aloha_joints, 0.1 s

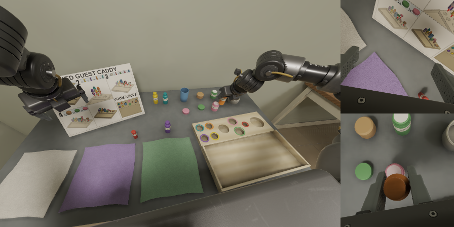R joints 100 63 -102 113 -66 -23 -40, 573 -416 120, 54 -3 -84, -6 -100 1, 31. L joints 141 27 -125 132 -74 6 -141, 482 285 264, 40 28 -87, 57 -82 0, 110. Torso joints 668. Base. Head -11 49. Camera 127 -16 561, 65 -13 -75, -20 -98 0
[2.466, 0.465, -2.181, 2.298, -1.297, 0.112, -2.467, 1.00, 1.751, 1.099, -1.773, 1.980, -1.147, -0.396, -0.704, 0.28, 0.668, 0.000, 0.000, 0.000, -0.200, 0.850]

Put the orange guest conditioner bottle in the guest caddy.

[2.475, 0.467, -2.179, 2.294, -1.299, 0.121, -2.474, 1.00, 1.807, 1.090, -1.826, 2.137, -1.168, -0.401, -0.614, 0.22, 0.664, 0.000, 0.000, 0.000, -0.200, 0.850]
